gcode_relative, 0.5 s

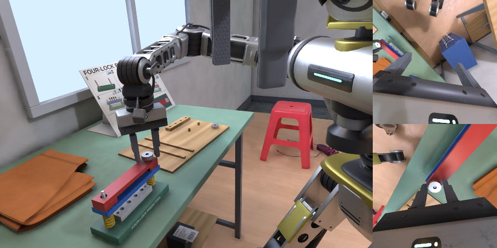R 466 -159 116, -1 0 -100, 98 19 -1, 39. L 361 180 382, 0 0 -100, 0 100 0, 110. Base. Camera 462 421 424, -16 -91 -38, -98 20 -7

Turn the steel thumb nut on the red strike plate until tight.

T1 G91 G1 X0.4 Y-0.1 Z-0.4 A0.3 B-0.1 C58.9 S38.9
